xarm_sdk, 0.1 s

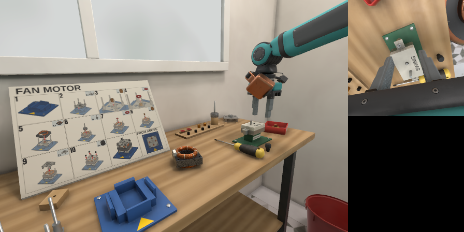R 506 14 112, 0 3 -100, -100 -3 0, 46. Camera 72 581 262, 90 -38 -22, -40 -91 -5
arm.set_servo_cartesian([505.6, 14.1, 112.3, -179.9, 2.0, -88.0])
arm.set_gripper_position(352)

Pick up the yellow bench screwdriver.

arm.set_servo_cartesian([474.3, 46.2, 117.4, -179.8, 7.0, -107.5])
